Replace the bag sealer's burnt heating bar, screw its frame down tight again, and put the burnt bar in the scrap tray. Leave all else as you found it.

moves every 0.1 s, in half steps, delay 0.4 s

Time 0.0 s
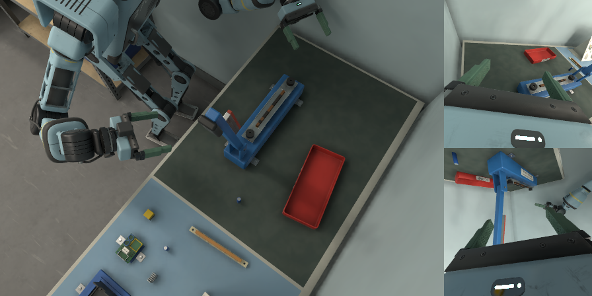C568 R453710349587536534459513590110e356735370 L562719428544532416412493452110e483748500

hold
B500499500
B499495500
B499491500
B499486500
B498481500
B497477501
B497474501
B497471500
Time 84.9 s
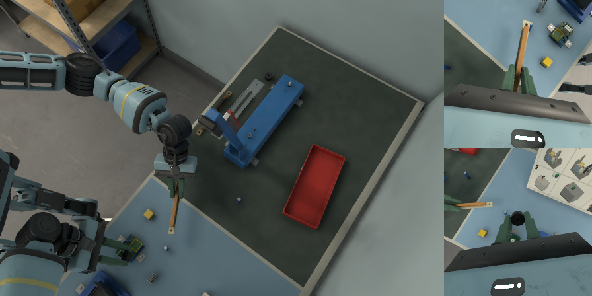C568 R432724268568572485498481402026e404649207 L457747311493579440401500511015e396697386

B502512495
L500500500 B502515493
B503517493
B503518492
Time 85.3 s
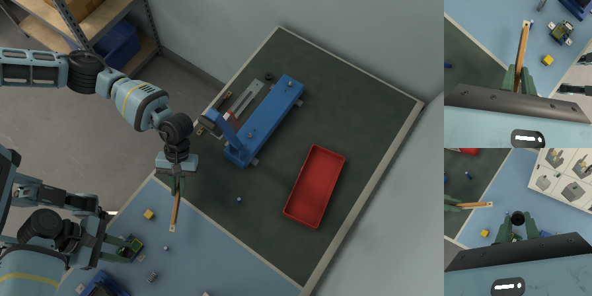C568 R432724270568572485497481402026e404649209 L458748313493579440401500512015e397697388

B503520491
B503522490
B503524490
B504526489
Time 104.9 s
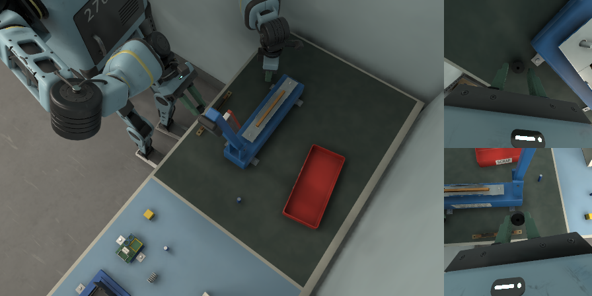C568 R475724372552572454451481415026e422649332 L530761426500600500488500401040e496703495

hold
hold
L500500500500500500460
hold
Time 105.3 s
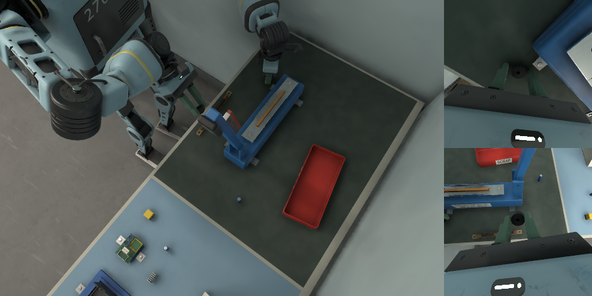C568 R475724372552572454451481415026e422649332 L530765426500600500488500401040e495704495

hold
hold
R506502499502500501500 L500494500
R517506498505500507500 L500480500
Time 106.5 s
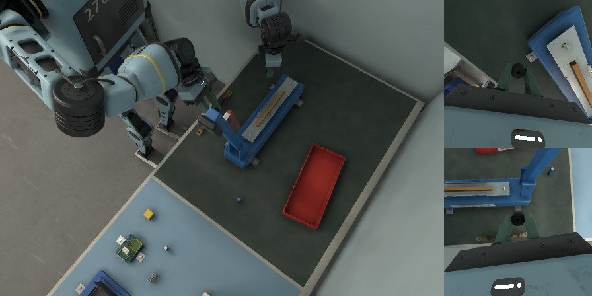C568 R488729371539585465455484412026e423650333 L531751423500600500504500400027e498701493

R556512474516498524500 L541480464498470499500
R543510476515498520500 L536486470498474499500
R532510480510498516500 L526496478500480500500
R528508479508498515500 L523500482500482500500
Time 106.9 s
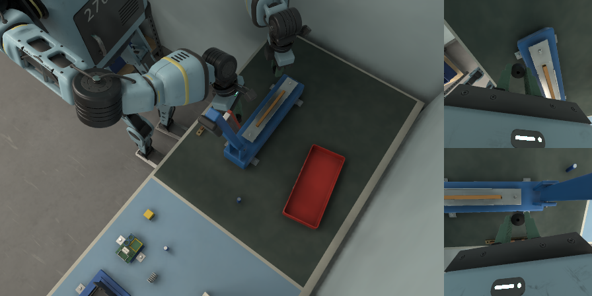C568 R504734368519596480460489409026e430654341 L536740415500600501530501405027e500696484

R521512484508498515500 L517504486498484499500
R511520491507500511500 L509512492498486499500
R503524497505500507500 L503520500500490500500
R498518499 L500518500
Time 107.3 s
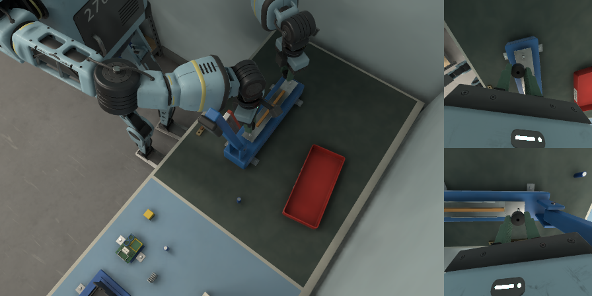C568 R513736364505599491463493407026e437660352 L543738409500600500547501412027e501688474

R498510499 L500510500
L500504500
R500502500
hold
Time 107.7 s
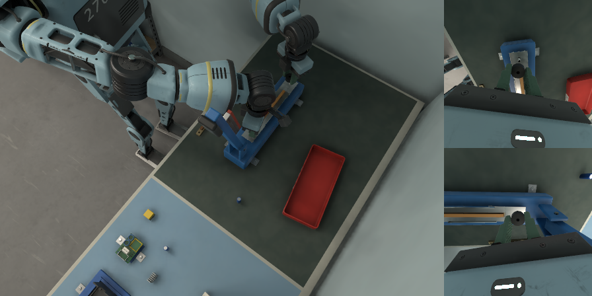C568 R515740363497600496464495407026e442666364 L545741408500600500555500416027e500687470

L500500500
R497502500 L500500500
R493506502499504502500 L505504504500504500500
R490508502499506502500 L509506505500506500500
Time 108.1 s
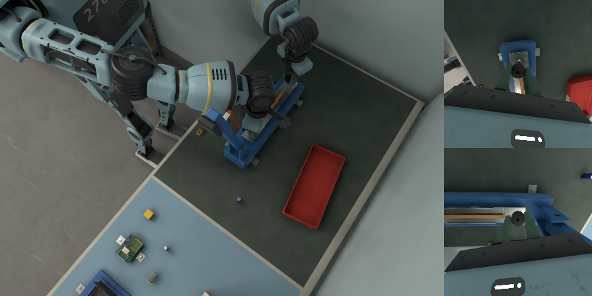C568 R515741362497600496464495407026e442667365 L545742408500600500555500416027e499687470

R489508504500506500500 L510508506500506500500
R490506502500508500500 L507506504500508500500
R494506501500510500500 L503506503500510497500
R499506502500514500500 L502506501500512497500
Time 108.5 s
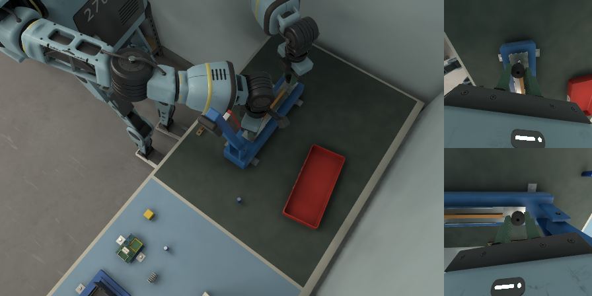C568 R514742363497600495462494408026e442667364 L545743408500600500553500415027e500687470

R500508500500520500500 L502510501500520500500
R500508500498522499500 L500508500500524500500
R500508500498518499500 L498506499500518500500
R500506500501512498500 L500504500500510500500
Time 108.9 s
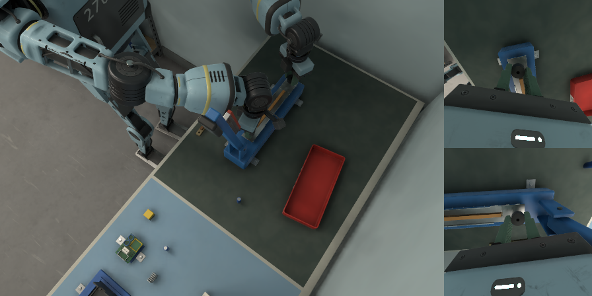C568 R513743363496600495455494411026e440668361 L547745409501600500546500411027e500687471

R500502500501506498500 L500502500
R500500500 L500502500500502500500
hold
hold
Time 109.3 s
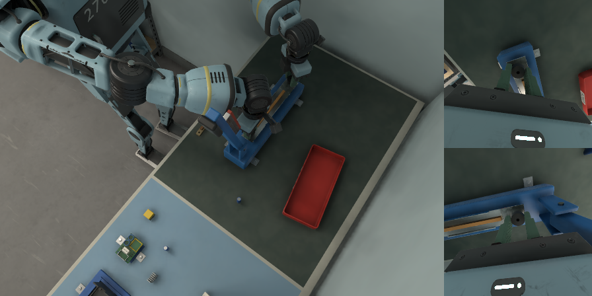C568 R513745363496600495444494418026e441668362 L547746409501600500535500406027e500687471

R500506500500516500500 L500504500500516500500
R500510500498536499500 L500508500500536500500
R502508501497562497500 L500508500500562500500
R502502501495584496500 L500504500500586500500
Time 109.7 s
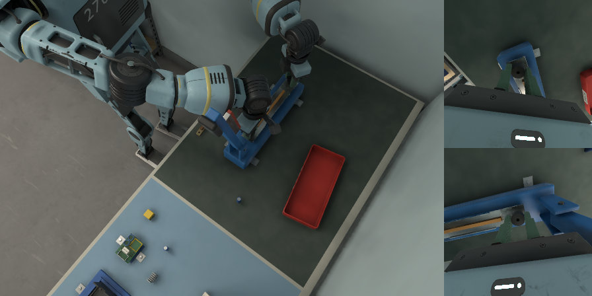C568 R513745363497600496442495418026e440669362 L547746409501600500533500406027e500687470

R502502501495596496500 L500504500500596500500
R502502501497600495500 L500504500501598498500
R502502501497600495500 L500504500501600498500
R502502501497600495500 L500504500501600498500
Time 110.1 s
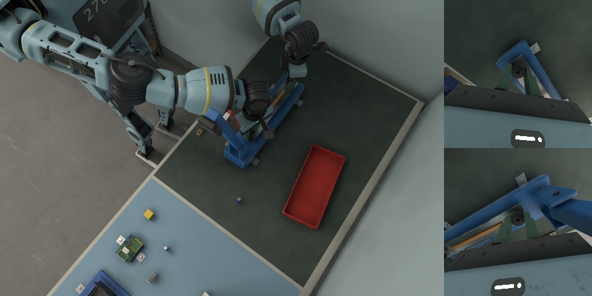C568 R513746363496600496418495443026e441669363 L547747409500600500498500400027e500686470

R502502501497600495500 L500504500501600498500
R502502501497600495500 L500504500501600498500
R502502501497600495500 L500502500501600498500
R502502501497598495500 L500502500501600498500e500500500
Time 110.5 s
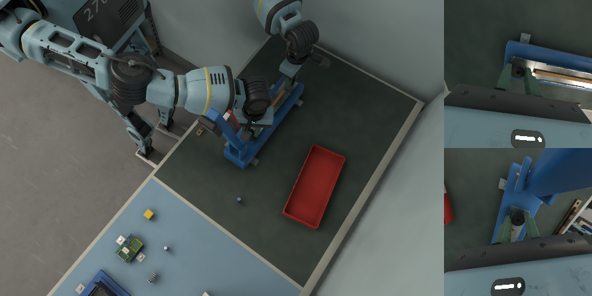C568 R513746363496600496401497514026e441669363 L547747409500600499431500427027e501685471

R502502501495598493500 L500502500501600498500
R502502501495600493500 L500502500500600497500
R500500500495600493500 L500502500500600497500
R499500502494600495500 L498502499500600497500
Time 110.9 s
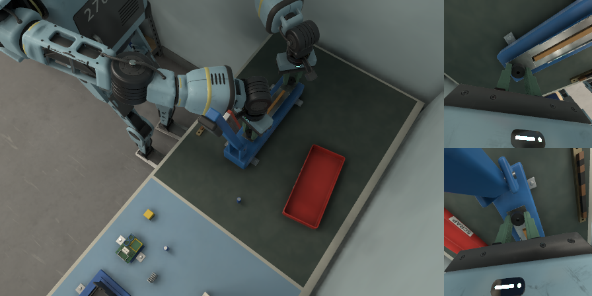C568 R513746363496600496445501583026e441670363 L547747409500600499400500503027e502683472

R499500502494598495500 L498502499500600497500
R500500503494598495500 L498502499500600497500
R500500503494598495500 L498502499500600497500
R500502503493592496500 L498502499500594497500
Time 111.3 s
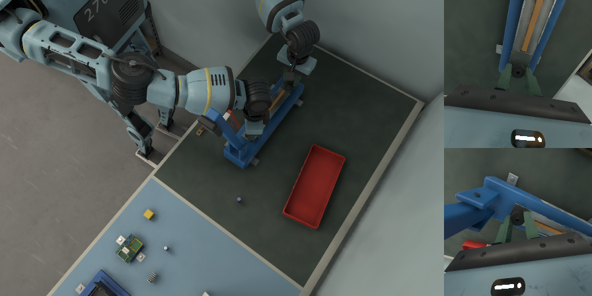C568 R513746363496600497508503600025e441670363 L547747409499600500423500564027e503682472

R500502503494558498500 L498502499500558500500
L498502499500520500500
hold
R500500503499500502500
